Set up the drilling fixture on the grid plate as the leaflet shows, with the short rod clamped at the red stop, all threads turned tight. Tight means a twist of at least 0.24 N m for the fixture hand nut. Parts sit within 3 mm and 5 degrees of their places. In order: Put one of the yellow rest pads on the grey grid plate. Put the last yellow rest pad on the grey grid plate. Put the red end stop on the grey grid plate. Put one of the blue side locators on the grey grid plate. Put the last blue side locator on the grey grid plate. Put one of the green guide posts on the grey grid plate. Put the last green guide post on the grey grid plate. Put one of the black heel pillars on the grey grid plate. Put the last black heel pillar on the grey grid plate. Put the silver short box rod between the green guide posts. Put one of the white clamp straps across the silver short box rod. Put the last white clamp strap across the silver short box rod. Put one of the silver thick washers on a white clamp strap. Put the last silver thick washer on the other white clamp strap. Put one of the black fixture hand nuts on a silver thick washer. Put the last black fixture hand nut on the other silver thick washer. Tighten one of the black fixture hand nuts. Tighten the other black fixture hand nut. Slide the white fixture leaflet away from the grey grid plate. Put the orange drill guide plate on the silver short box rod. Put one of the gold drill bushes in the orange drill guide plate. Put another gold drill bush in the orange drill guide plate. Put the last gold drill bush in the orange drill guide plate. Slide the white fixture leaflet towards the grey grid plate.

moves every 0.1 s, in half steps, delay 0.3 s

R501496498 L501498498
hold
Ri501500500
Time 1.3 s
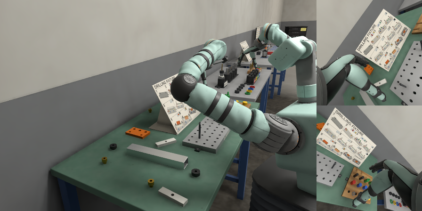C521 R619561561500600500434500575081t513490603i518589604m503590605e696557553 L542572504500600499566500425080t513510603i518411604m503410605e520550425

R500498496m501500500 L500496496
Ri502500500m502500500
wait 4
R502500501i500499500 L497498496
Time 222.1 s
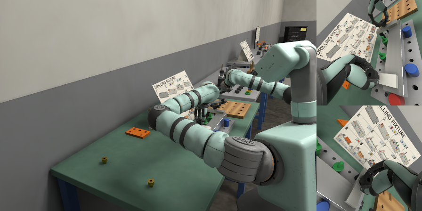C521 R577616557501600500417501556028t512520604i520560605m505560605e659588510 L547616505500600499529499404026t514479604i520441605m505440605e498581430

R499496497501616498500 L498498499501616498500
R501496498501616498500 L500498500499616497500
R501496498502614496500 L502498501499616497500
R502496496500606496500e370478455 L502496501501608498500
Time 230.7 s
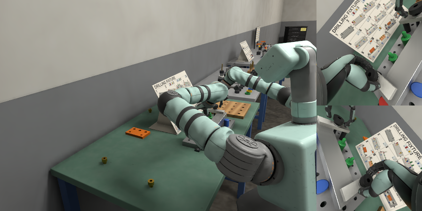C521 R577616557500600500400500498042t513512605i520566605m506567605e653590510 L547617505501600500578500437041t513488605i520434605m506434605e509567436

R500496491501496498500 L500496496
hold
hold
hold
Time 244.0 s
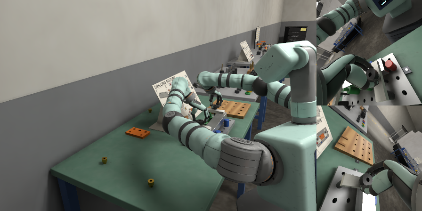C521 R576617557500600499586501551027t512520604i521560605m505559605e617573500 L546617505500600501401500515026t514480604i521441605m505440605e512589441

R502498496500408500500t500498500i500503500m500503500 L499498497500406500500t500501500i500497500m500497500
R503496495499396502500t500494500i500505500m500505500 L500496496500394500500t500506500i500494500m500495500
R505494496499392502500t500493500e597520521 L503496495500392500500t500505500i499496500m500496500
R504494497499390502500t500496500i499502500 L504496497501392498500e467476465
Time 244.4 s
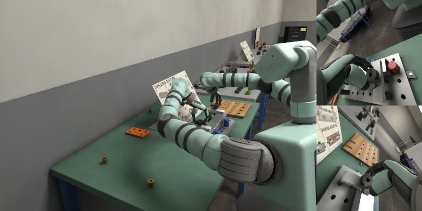C521 R577617557500600500568500573032t513517604i521562605m505562605e628571504 L546617505500600500401500488032t513483605i521438605m505438605e506591437

R503496499499390502500t500499500 L502496496503392499500
R502498501499392502500 L501498498501392498500
R502498501499392502500t500501500 L501498498501392498500m501500500
R503498499499390502500 L501496498500390500500
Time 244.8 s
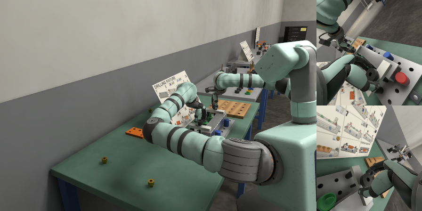C521 R577617556501600499494501600043t512511604i521566605m505566605e650575509 L546617505499600499441499419041t513487605i520434605m505434605e494588427

R504496500499392502500 L503496499500390500500
R502498501499392502500 L501496498499392502500
R498498499499394502500 L499496497499394502500
R499498497499410502500 L499496497499408502500
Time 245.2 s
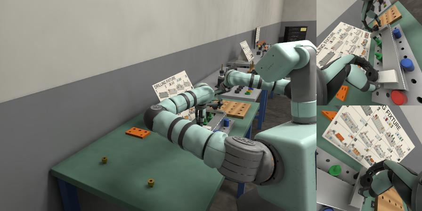C521 R577617556502600499429502570042t512512604i520566605m505566605e660583510 L546617505501600499510499400041t513488605i520434605m505433605e498575429

R499496497500426500500 L500494496499426502500
R498496495501434498500 L500494496499434502500
R497496492501454498500 L500494496499454502500
R500496491501480498500 L500496496499482502500
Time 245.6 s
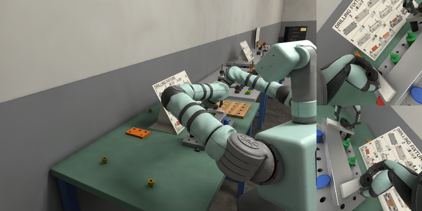C521 R577617557500600500400500490042t513512604i520566605m505566605e649587510 L547617505501600500583499444042t513488605i520434605m506433605e514562438

hold
hold
L501496498
hold
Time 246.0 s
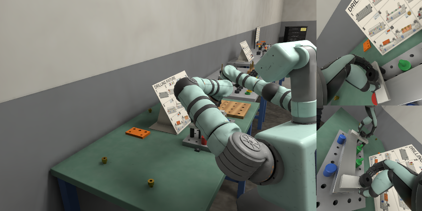C521 R577617557500600500410500457042t513512604i520566605m505566605e632583507 L546617505500600500597500475042t513488605i520434605m506433605e524557441

R500498491
R499498488
hold
hold
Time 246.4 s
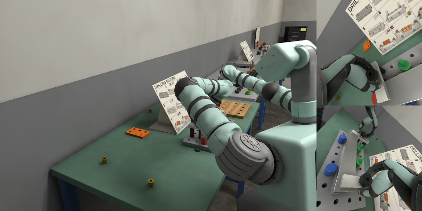C521 R577617557501600500410501457042t513512604i520566605m505566605e631582507 L547617505500600500597500475042t513488605i520434605m506433605e524557441

hold
R502496492500502500500t500504500i500496500m500496500 L497498496500502500500t500496500i500504500m500504500
R502496492500506500500t500510500i500491500m500490500 L497498496500504500500t500490500i500510500m500510500
R501498494500510500500t500503500i500499500m500499500 L500496496501508498500t500497500i500501500m500501500
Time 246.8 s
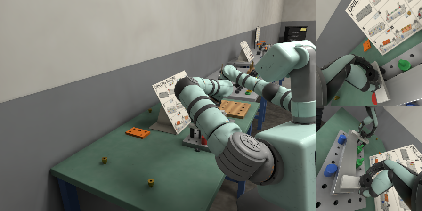C521 R577617557501600500410501457042t513512604i520566605m505566605e633583507 L547617505500600500597500475042t513488605i520434605m506433605e524557441

R501498494502514501500t501510498i500496499m500496498 L502496496503514499500t500490498i499504499m499505498
R501496494502522501500t502517496i499494498m500494497 L500496496502522501500t501482496i499508498m499508497
R501496494499534502500t502523494i499490498m500490497 L499496497500534500500t501477493i499512497m499512496e465526493
R500496496499562502500t502514497i499494499m500494499 L499496497500564500500t501479494
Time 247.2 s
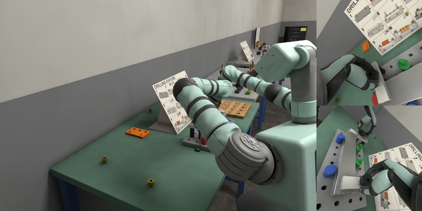C521 R577617557501600500407501463033t512517605i520561605m505562606e636584508 L546617505500600500595500470032t513483605i520438605m506438606e523557441

R498496495500592500500t502514497i499493499m500493499 L497496496500592500500t501479493i499511497m500512496
R498496495500604500500t502517496i499492499m500491498e572480499 L497496496500602500500i499511498
R500496496501606503500t502519495i499491498m500490497 L497496496501606498500
R500496496501606503500t503522493i499490497m500489496 L497496496501608498500
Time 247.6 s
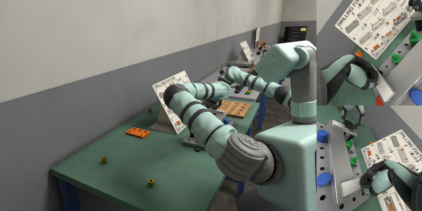C521 R577617557501600500400501500029t512519604i520560605m505561605e649588510 L547617505500600500577500436027t513480604i520440605m504439605e514562438

R500496496500606500500 L499496497501606498500
R501496498500606500500t504521494 L499496497501606498500
R501496498500606500500t505520494i498490498m499488496 L498496499501606498500
R501496498501608498500 L498496499501606498500
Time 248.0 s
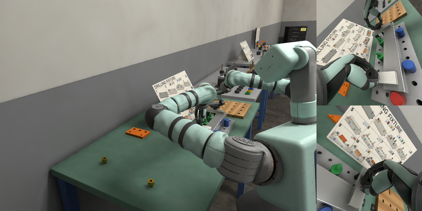C521 R577617556500600499431501572027t511521604i520559605m506561605e661582510 L547617505500600499507499400027t514480604i520441605m505440605e497577429

R502496496501608498500 L501496498501608498500
R502496496502608496500 L501496498501608498500
R504496497500606496500 L503496499501606498500
R504496497499604497500t500520494i498488497 L503496499500604500500t499479493i498511497m500511497
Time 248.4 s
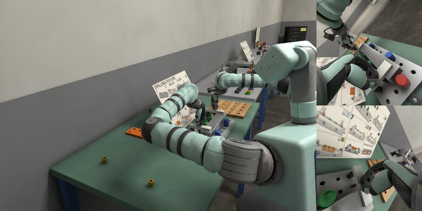C521 R576617556499600499505501600027t513521604i520560605m505561605e650574509 L546617505499600499432499426027t515480604i521441605m505440605e494588426

R504496497501598498500 L504496497500598500500
R503496495502564496500 L505496498500564500500
hold
L504496497499504502500
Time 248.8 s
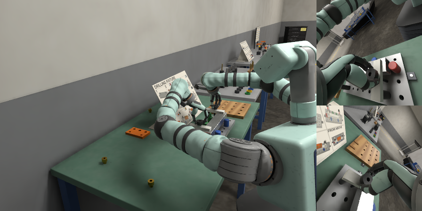C521 R576617557499600499575502566027t515520604i520560605m505560605e628570504 L546617505500600500400500497027t514479604i520440605m505440605e505591437

R504496493500500500500
hold
Rt499517495i499491498m500492497 Lt498483495i499509498m500509497
R504496493498496499500t500506498i500497499m500497499 L504496497500496500500t499493499i500503499m500503499
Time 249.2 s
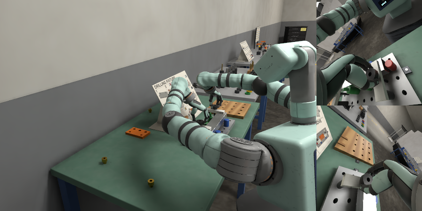C521 R576617557500600500586500550027t514520604i520560605m505560605e617572500 L546617505500600500401500516027t514480604i520441605m505440605e512588441

R504496493498490499500t500499500i500501500m500501500 L504496497500492500500t500501500i500499500m500499500
R505496496500482500500t500499500m500501500 L504496497500484500500t500501500m500499500
R505496496500472500500t499498500i499501500m500502500 L504496497500472500500t500501500i499498500m500498500
R503496495500442500500t499498500i500502500m500502500 L504496497497442501500t500502500i500498500m500498500
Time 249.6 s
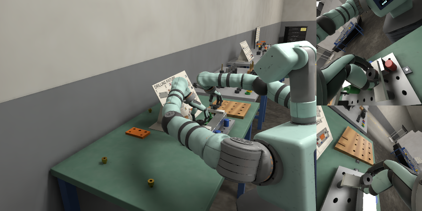C521 R576617557499600500586501552029t515519604i520561605m505561605e617572500 L546617505500600500401500514028t514481604i521440605m505440605e512588441

R502496496500410500500t499495500i500505500m500505500 L502496496497410501500t500505500i500495500m500495500
R502494496500394500500t499495500i500506500 L502496496500396500500t500505500i500494500
R502494496500392500500t499496500i500504500 L502496496503392499500t499504500i500497500
R504496497500392500500t499498500i500501500 L502498496501392498500
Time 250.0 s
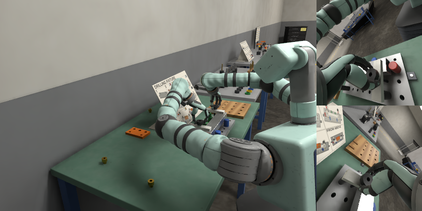C521 R576617556500600500563500578034t514517604i520563605m505563605e627570504 L546617505499600499402499480033t514483604i520437605m505437605e506590437

R503498499497390501500i500499500e579532508 L502498496501392498500e482464479
R503498499497390501500 L501498498501392498500
R503496499499392502500 L501496498501392498500
R502496501499392502500 L501496498500392500500
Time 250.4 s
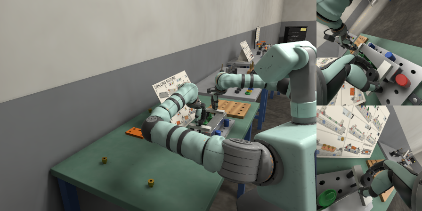C521 R576617556501600500485501599042t513512604i520567605m505567605e649575509 L546617505499600499448499414041t513488604i520433605m505434605e494587426

R502496501499392502500 L503498499500390500500
R502498501499390502500 L501498498499390502500
R500498500499392502500 L499496497499392502500
R499498497499406502500 L500494496498406504500
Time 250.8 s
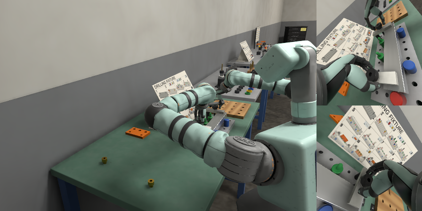C521 R577617556502600500417502556042t513512604i520567605m505567605e660582510 L546617505501600499528499404041t513488604i520434605m505433605e497575429

R497498496499422502500 L500494496498422504500
R497498496500430500500 L500496496499430502500
R499498493501454498500 L500494496499454502500
L500494496499482502500
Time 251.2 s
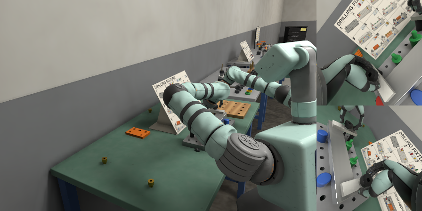C521 R577617557500600500401500484042t513512604i520567605m505567605e650587510 L546617505501600500586499449041t513488604i520434605m505433605e514561438

hold
R502496492501500498500
hold
Rt499502500i500499500m501499500 Lt500497500i500502500m500502500
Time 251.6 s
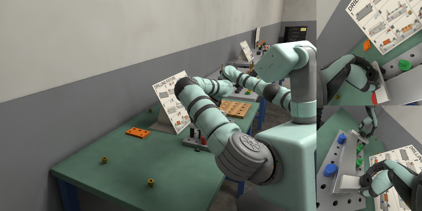C521 R576617557500600500409500457042t513512604i520567605m505567605e634584508 L546617505500600500597500475041t513488604i520434605m505433605e524556441

R501498494500502500500t499507500i500493500m501493500 L499498497501502498500t500492500i500507500m500507500
R501496494500504500500t500512500i500488500m500489500 L498498499503506499500t500491500i500509500m500509500
R502496492500508500500t500502500i500499500m500499500 L499498497502508501500t500494499i499503499m500503499
R502496492500514500500t501507498i500499499m500499499 L500498496500512500500t501487497i499505499m500505498
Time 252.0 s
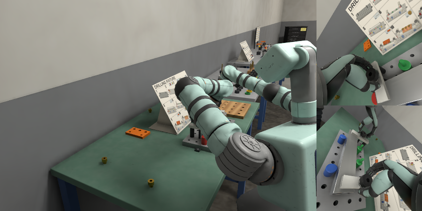C521 R577617557500600500410500457042t513512604i520567605m505567605e633584508 L547617505500600500597500475041t513487604i520434605m505434605e524556441

R501496494500520500500t502515496i499496498m500497498 L499498497500520500500t501479494i499508498m500508497
R500496496500528500500t502520494i499492498m500493497 L499496497500530500500t501478494i499510498m500510497
R500496496500556500500t502518495m499493498 L497496496500556500500i499511498m500511497
R500496496500588500500t502520495i499490499m499490498e592500505 L499498497500588500500t502478494e415562472
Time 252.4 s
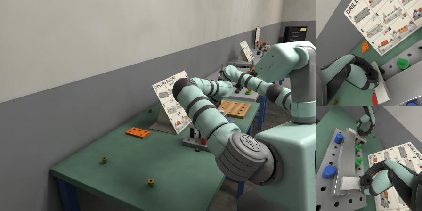C521 R577617557500600500406500465031t513518604i520561605m506561605e638585509 L547617505500600500594500467029t513481604i520439605m505439605e522557441

R498496495500604500500t502520494i499490498 L499496497501602498500t502478493
R500496496502606501500t502521494i499489498m500489497 L496496498501606498500m500511496
R500498496501606503500 L498498499500608500500
R499498497499606502500 L498496499501606498500
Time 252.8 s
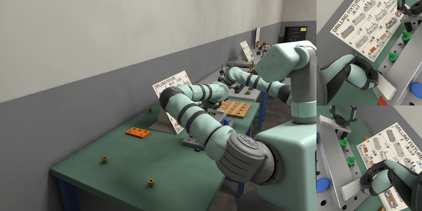C521 R577617557502600500401502516027t512521604i520560605m505561605e653587510 L547617505500600500566500425027t512480604i520440605m505439605e510564436

R501498498500606500500 L498496499501606498500
R502498496501606498500 L498496499501606498500
R502498496501608498500 L500496500501606498500
R502498496501608498500 L501496498501608498500
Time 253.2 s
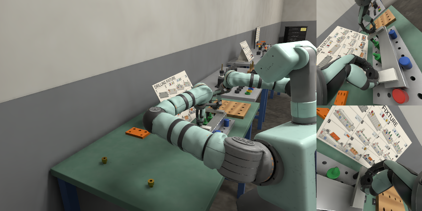C521 R576617556500600499435501576027t511521604i521559605m505561605e660579509 L546617505500600499501499400027t513480604i520441605m505440605e496579427

R504498497501608498500 L501496498501608498500
R504498497501608498500 L503496499501608498500
R504498497499606497500 L503496499500606500500
R504498497499602497500 L504496497500602500500
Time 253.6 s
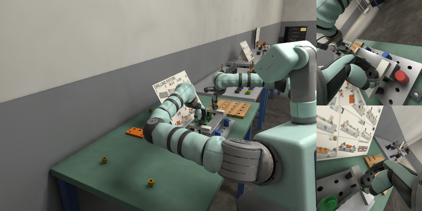C521 R576617556499600499511501599027t513521604i521560605m506561605e646572509 L546617505499600499428499431027t515480604i520440605m505440605e495589428

R503496495502572496500 L505496498500572500500t499479494i498512497
R503496495501530498500 L505496498500530500500
L505496496
hold
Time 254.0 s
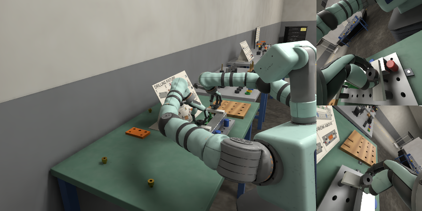C521 R576617557499600499579502561027t514520604i521559605m505560605e622570502 L546617505500600500400500504027t514479604i520439605m504440605e509589439

hold
hold
R504496493500496500500t501514496i498493498m500493498 L504496497500496500500t499486496i499508498m500506498
R504496493500490500500t500503500i500498500m500498500 L504496497500492500500t500497500i500502500m500502500
R504496493500482500500t500499500i500501500m500501500 L502496496500484500500t500501500i500499500m500499500
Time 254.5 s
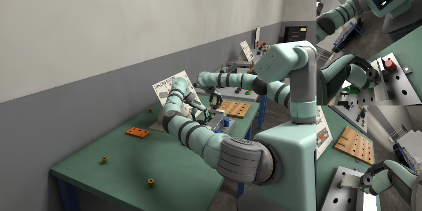C521 R576617557499600500586501550027t513521604i521559605m505560605e617572500 L546617505500600500401500516027t514480605i520440605m505440605e512588442

R505496496500472500500t499498500i500501500m500501500 L502496496500470500500t500501500i500498500m500498500
R504498497500440500500t499498500i500501500m500502500 L502498496500436500500t500501500i500497500m500498500
R502498496500408500500t498498500i500502500m500503500 L499498497500404500500t501501500i500497500m500497500
R503494495500394500500t498494500i500505500m500505500 L502496496501392498500t501506500i500494500m500494500
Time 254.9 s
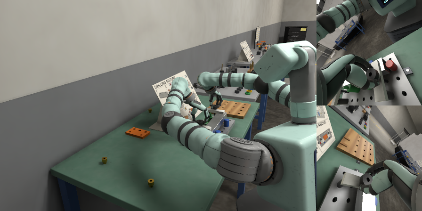C521 R576617557500600500584500555029t514520604i521561605m506561605e620570501 L546617505500600500401500512029t514482605i520440605m505440605e511589441

R505494496499390502500m500506500 L502496496501388498500t500505500m500496500
R503496499499390502500t499496500i499503500m500503500e592526514 L502496496501388498500i500498500m501498500
R502496501499390502500t500499500i499501500m500499500 L501496498501388498500t499501500
R503496499499390502500i499500500m500498500 L501496498501390498500
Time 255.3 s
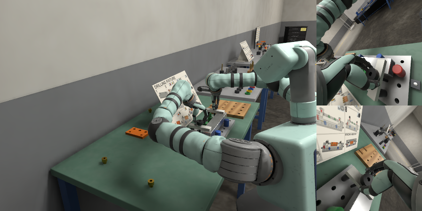C521 R576617556500600500535500594036t513516605i521564605m505565605e639571507 L546617505499600499414499449036t514484605i520435605m505436605e498590430

R503498499499392502500m500499500 L501498498501390498500
R502498501499392502500 L501498498500388500500
R502496501499390502500 L501496498499386502500
R502496501501390503500 L501496498499388502500
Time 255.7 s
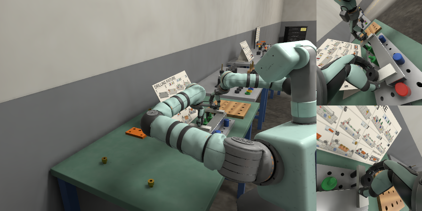C521 R576617556501600499453501588042t513512605i520567605m505566605e658577509 L546617505500600499483499402042t513488605i520433605m505434605e494579426

R500496500501394503500 L501496498499392502500
R499498497499408502500 L499496497498404504500
R498498495500422500500 L498494495498418504500
R498496495500432500500 L500494496499430502500
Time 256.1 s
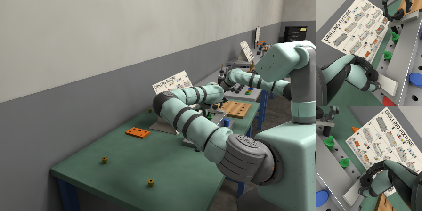C521 R577617556501600500403501525042t513512605i520567605m505566605e657585510 L547618505502600500563499422042t513488605i520433605m506434605e507565434

R499496493501458498500 L500494496501456503500
R498496490501486498500
R502494492501498498500 L502496496500498500500
R504496493
